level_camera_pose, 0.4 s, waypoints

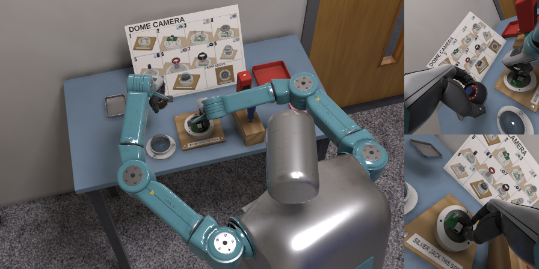R -44 1445 1109, 0 100 0, -23 0 97, 2, tips 15 34 124, 16 58 126, 6 44 72. L -195 1294 1082, 0 100 0, -11 0 -99, 55, tips 15 -11 124, 24 -82 126, 6 -81 125. Base. Camera 1487, -3 81 59, 100 4 0
R489861527500600500477500597002t500500500i500500500m500500500 L451824520500600500489500401055t500500500i500500500m500500500 B500500500

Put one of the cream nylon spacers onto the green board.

R489861527500600500477500597003t500499500i500501500 L451824520500600500489500401041t500485499i499507499m500509498
